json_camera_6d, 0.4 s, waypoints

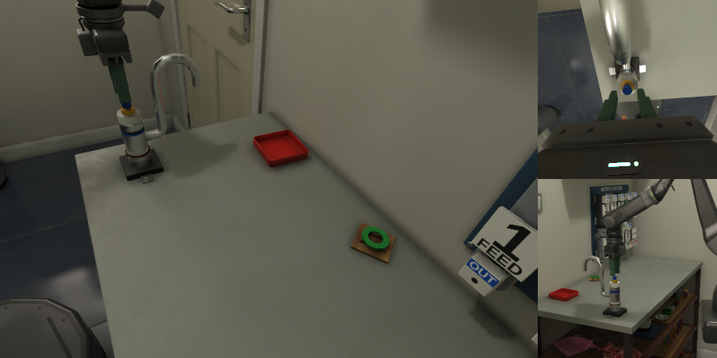R -284 -170 607, -7 75 66, 50 60 -63, 34. Base. Camera 481, 7 -75 -66
{"arm": {"position": [-0.284, -0.170, 0.607], "rotation": [0.863, -0.284, 0.417, 0.499, 0.600, -0.625], "gripper": 0.034}, "base": [0.000, 0.000, 0.000]}

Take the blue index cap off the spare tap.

{"arm": {"position": [-0.284, -0.156, 0.621], "rotation": [0.865, -0.281, 0.415, 0.496, 0.599, -0.629], "gripper": 0.034}, "base": [0.000, 0.000, 0.000]}
